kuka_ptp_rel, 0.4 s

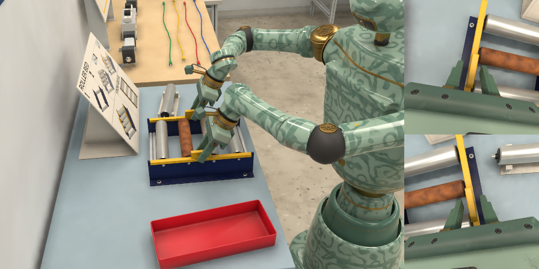R joints 79 59 -66 118 -159 109 33, 539 -300 86, 45 -12 -88, -24 -97 0, 34. L joints 100 1 -92 79 -145 89 41, 596 -81 87, 50 -13 -86, -25 -97 0, 34. Torso joints 266. Camera 936 873 879, -28 -77 -58, -94 35 -2

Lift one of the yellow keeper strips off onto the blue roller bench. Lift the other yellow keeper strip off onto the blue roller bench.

R: PTP_REL {A1 0.29, A2 -0.12, A3 -0.08, A4 0.05, A5 -0.10, A6 0.47, A7 0.10}
R: GRIP(0.0)
L: PTP_REL {A1 0.14, A2 0.02, A3 0.07, A4 -0.02, A5 0.13, A6 0.07, A7 -0.13}
L: GRIP(0.0)
